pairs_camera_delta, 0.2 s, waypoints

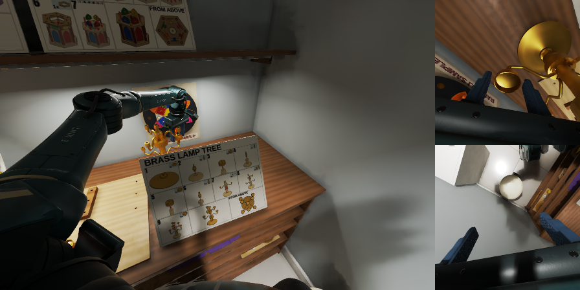R 498 96 107, 0 83 56, -91 -24 35, 110. L -197 -43 719, -16 78 61, -50 47 -73, 55. Base. Head 25 35. Camera 556, 0 -82 -57

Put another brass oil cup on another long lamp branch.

R: position x=+0 y=+0 z=+0 rotation rx=+0.8 ry=+0.1 rz=-0.2 | L: position x=+3 y=-14 z=-11 rotation rx=+0.5 ry=-0.2 rz=-0.2 | base forward=+0 left=+0 turn_left=+0.0 | head pan=-0.1 tilt=+0.0
